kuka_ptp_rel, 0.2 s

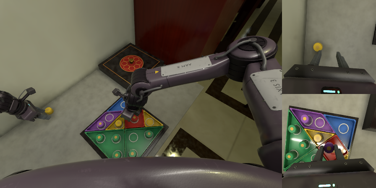R joints 86 14 -111 102 -55 -14 112, 397 58 896, 11 23 -97, 89 -45 0, 35. L joints 76 85 -106 86 -48 10 52, 422 504 866, 20 -17 -97, -65 -76 0, 50. Torso joints 801. Base. Camera 125 3 1499, 55 -2 -84, -3 -100 0

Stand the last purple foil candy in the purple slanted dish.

R: PTP_REL {A1 0.01, A2 0.15, A3 -0.03, A4 0.08, A5 0.08, A6 0.01, A7 -0.09}
R: GRIP(31.8)
L: PTP_REL {A1 0.04, A2 0.00, A3 0.03, A4 0.13, A5 -0.07, A6 -0.13, A7 0.09}
SET_base({forward 5.5, left -10.7, turn_left 2.52})
